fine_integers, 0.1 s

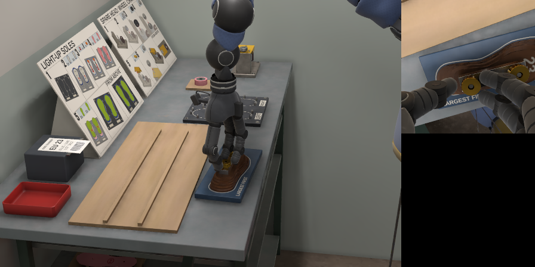R 607 -128 77, 0 0 -100, -68 -73 0, 29, tips 0 -26 176, 15 25 178, -15 25 178. Camera 870 1295 789, -13 -90 -41, -99 16 -3
60655,-12849,7739,-29258,11437,-22,2895,0,-2641,17640,1517,2462,17782,-1517,2546,17848

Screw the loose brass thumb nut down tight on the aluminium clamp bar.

60529,-12807,7805,-31013,4956,-20,2890,0,-2720,17679,1517,2539,17779,-1517,2560,17847
